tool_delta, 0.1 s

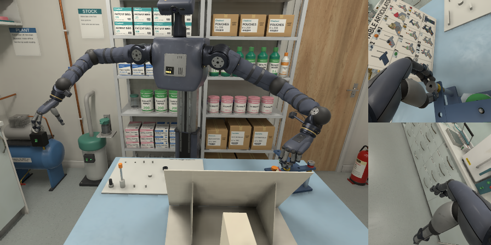R -675 429 1024, 0 100 0, -70 0 -71, 96, tips 15 -12 123, 21 106 124, 4 106 125, -13 107 122, -28 104 102. L 422 474 757, 1 100 1, 90 -1 44, 19, tips 16 -29 125, 23 -64 125, 6 -62 126, -10 -42 56, -22 -42 51. Base. Camera 615, 0 37 93, 100 -1 0

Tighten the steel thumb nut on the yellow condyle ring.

R499501501500500500500t500500500 L501499498501499548485t500480493i500508497m501510496r500500500l500500500 B500500500
